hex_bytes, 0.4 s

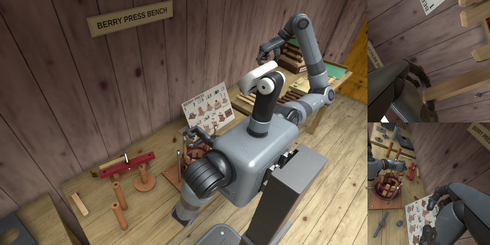R 402 496 1003, 0 100 1, -100 0 -5, 16, tips 17 24 107, 26 69 109, 6 44 75, -13 41 67. L -13 762 754, -97 15 -17, 20 26 -94, 10, tips 18 -27 108, 25 -63 109, 6 -45 64, -14 -43 56. Base. Camera 1057, -1 66 75, 100 1 0

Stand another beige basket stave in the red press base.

800800800800800800D55800800800800800800800800800800800800876824816800800800FFF800800800800800800800800800800800800800800800
